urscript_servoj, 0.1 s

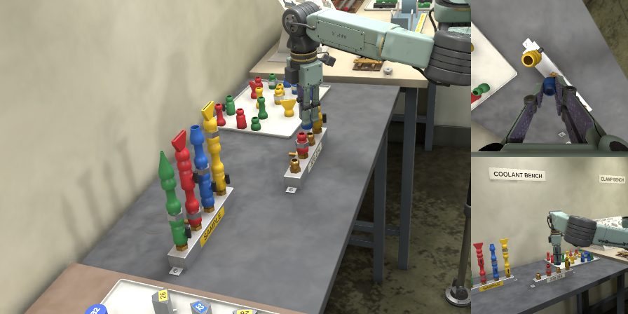R joints -82 103 78 120 73 93 105, 609 133 94, 1 -1 -100, -57 82 -1, 20. Torso joints 618. Base. Camera 540 1376 717, 18 -84 -50, -98 -14 -12
servoj([-1.4229, 1.8004, 1.3576, 2.0895, 1.2662, 1.6288, 1.8380])
rq_move(212)
set_torso([0.618])
set_base([0.000, 0.000, 0.0000])

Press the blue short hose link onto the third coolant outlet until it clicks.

servoj([-1.4489, 1.7980, 1.3676, 2.0996, 1.2724, 1.6262, 1.8571])
rq_move(255)
set_base([0.000, 0.000, -0.0001])
